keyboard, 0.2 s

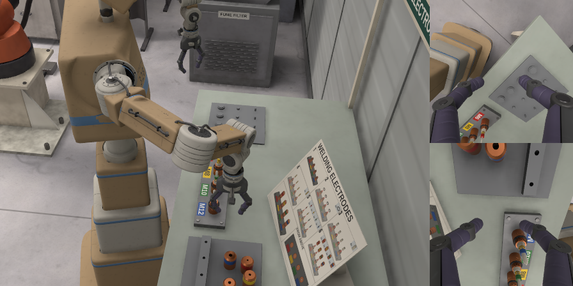R 85 1107 945, 0 100 0, -100 0 8, 52, tips 0 -35 146, 0 34 147. L -61 1024 1622, 0 100 0, 79 0 61, 49, tips 0 33 146, 0 -33 147. Base. Camera 1245, 2 66 75, 100 -4 0

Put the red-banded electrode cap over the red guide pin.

R> d9 f5 s20 q8
